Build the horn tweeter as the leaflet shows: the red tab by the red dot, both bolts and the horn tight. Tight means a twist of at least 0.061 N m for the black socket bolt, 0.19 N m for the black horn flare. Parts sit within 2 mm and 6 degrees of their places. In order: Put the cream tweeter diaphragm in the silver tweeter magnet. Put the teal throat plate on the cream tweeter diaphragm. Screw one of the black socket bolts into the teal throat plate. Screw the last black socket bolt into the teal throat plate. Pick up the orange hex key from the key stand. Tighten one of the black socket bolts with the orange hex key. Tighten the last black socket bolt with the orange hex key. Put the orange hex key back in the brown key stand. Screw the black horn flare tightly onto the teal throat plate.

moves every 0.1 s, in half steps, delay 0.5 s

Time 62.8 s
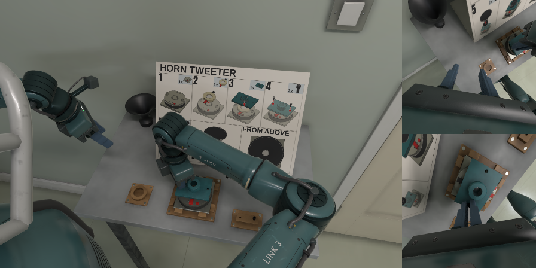C548 R473666353500600499524500403007e533615307 L426638373531593520555500416047e334600362

hold
hold
R500488500
R502476500500498500500
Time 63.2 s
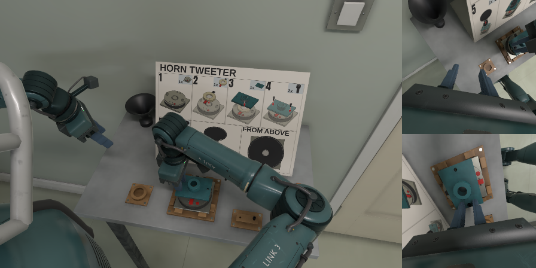C548 R473666353500600500469500405012e533617307 L426638373531593520555500416047e334600362

R508462497500488500500
R517458491500472500512
R529464486500446500500
R542476481500426500500
R550486478500412500500
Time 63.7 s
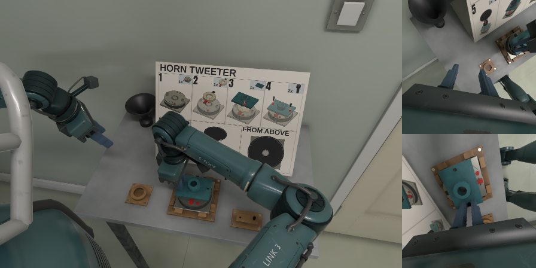C548 R473663353500600500470500405012e533616307 L426638373531593520555500416047e334600362

R554492476500406500500
R554498474500402498500e540484455
R554502476500402498500e536484457
R552508478500402498500e534490454
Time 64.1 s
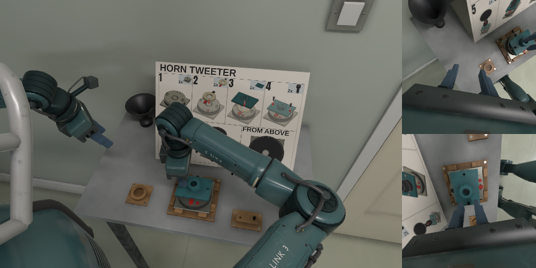C548 R479656350499600500504500400024e538612304 L426638373531593520555500416047e334600362

R552512478498404500500e532494452
R550514476498404500500
R552514476500402498500
R552516478500402498500
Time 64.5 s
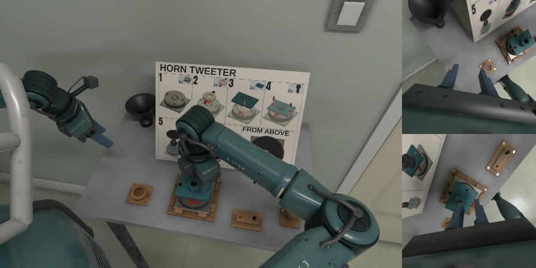C548 R490655345500600500567500426024e546609294 L426638373531593520555500416047e334599362

R552516480500404500500
R552518478498402500500
R552518478498404498500
R552518478500404498500
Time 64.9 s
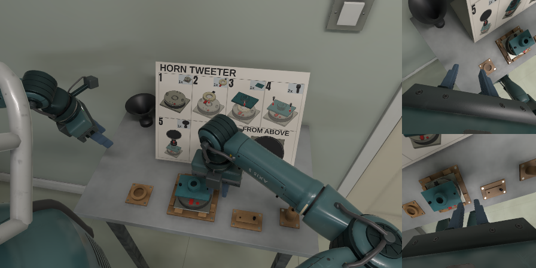C548 R501658340500600500599500487024e552608284 L426638373531593520555500416047e334599362

R550518480500406500500
R541522483498422500500
R531526486498440500500
R519524491500464500500
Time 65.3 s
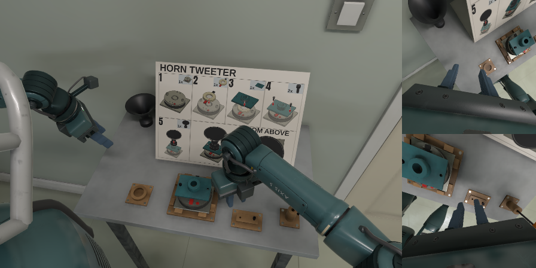C548 R512662335500600499585500553024e556607274 L426638373531593520555500416047e334599362

R508518497500484500500
hold
hold
hold
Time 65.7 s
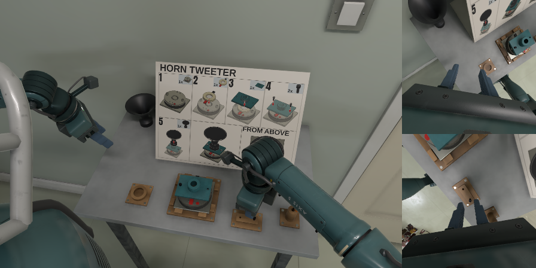C548 R521666332500600499543500590024e558607267 L426638373531593520555500416047e334599362

R500514502
R498528502
R498530502
R500524500
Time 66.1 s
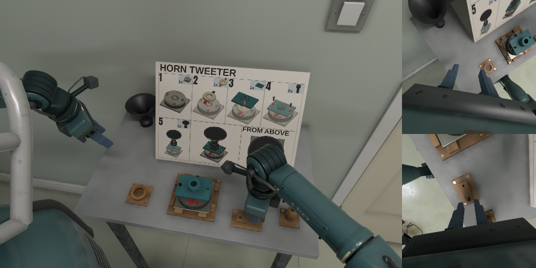C548 R522669331500600499536500593024e558608266 L426638373531593520555500416047e334599362

R500512500
hold
hold
R500500500500500500476
hold
